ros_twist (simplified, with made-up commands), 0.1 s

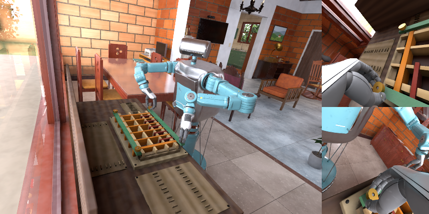R 449 34 72, 0 -1 -100, -44 90 -1, 23, tips 15 28 124, 24 66 125, 7 66 125. L 448 446 72, 0 -1 -100, -56 -83 1, 23, tips 16 -27 124, 24 -66 125, 7 -65 125. Base. Camera 972 1068 586, -47 -79 -40, -88 46 13

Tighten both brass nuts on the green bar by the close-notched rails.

right_twist: {linear: {x: 0.000, y: 0.000, z: 0.000}, angular: {x: -0.04, y: 0.00, z: -1.52}}
right_gripper: {position: 0.008}
right_thumb: {thumb_x: 0.000, thumb_y: 0.000, thumb_z: 0.000}
right_index: {index_x: 0.000, index_y: 0.000, index_z: 0.000}
right_middle: {middle_x: 0.000, middle_y: -0.009, middle_z: 0.003}
left_twist: {linear: {x: 0.000, y: 0.000, z: 0.000}, angular: {x: 0.00, y: 0.02, z: -1.54}}
left_gripper: {position: 0.008}
left_thumb: {thumb_x: 0.000, thumb_y: 0.000, thumb_z: 0.000}
left_index: {index_x: 0.000, index_y: 0.000, index_z: 0.000}
left_middle: {middle_x: 0.000, middle_y: 0.000, middle_z: 0.000}
cmd_vel: {linear: {x: 0.000, y: 0.000}, angular: {z: 0.00}}
